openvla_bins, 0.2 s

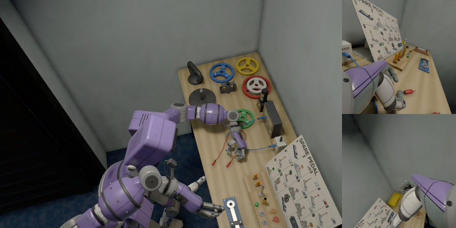R 136 267 1144, 76 -2 65, 43 76 -48, 96, tips 15 -12 123, 21 106 124, 4 106 125, -13 107 122. L 330 230 1837, -37 88 31, -77 -47 43, 14, tips 17 -27 107, 17 -67 107, 6 -43 74, -10 -40 66. Base. Camera 2575, -13 -54 -83

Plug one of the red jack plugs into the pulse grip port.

128 128 128 128 128 128 255 128 128 128 128 128 128 128 128 128 128 128 128 123 138 129 146 137 116 37 128 128 128 128 128 128 128 128 128 128 128 128 128 128 128
